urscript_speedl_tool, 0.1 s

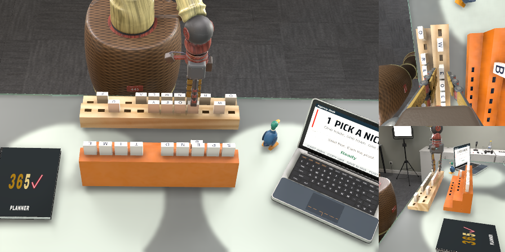R 79 1465 1337, 0 100 0, 2 0 -100, 28. Camera 1590, 3 77 64, 100 -4 0

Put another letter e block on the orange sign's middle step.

speedl(in_tool([-0.006, 0.000, 0.047, 0.00, 0.00, 0.00]), a=5)
rq_move(201)
